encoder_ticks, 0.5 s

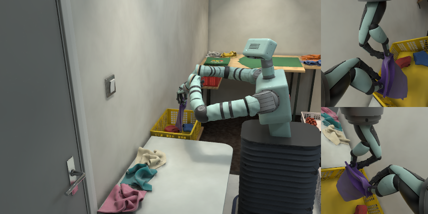R joints 79 58 -49 106 87 -82 62, 583 -116 322, 7 4 -100, 88 46 8, 3, tips 13 34 104, 18 48 106, 3 50 104. L joints 82 27 -47 93 74 -99 74, 581 -45 309, 7 -4 -100, -89 45 -8, 2, tips 13 -24 104, 18 -39 105, 3 -38 105. Torso joints 181. Base. Camera 147 1750 997, 29 -89 -36, -96 -29 -3
2948,2704,1485,3258,3034,1111,2749,3,13,34,104,18,48,106,3,50,104,2986,2351,1514,3102,2894,924,2891,2,13,-24,104,18,-39,105,3,-38,105,181,0,0,2048

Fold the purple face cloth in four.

2898,2712,1471,3302,2982,1128,2773,0,15,54,95,17,33,99,4,44,102,2940,2348,1490,3136,2856,941,2904,0,15,-46,96,15,-25,97,4,-31,101,181,0,0,2048
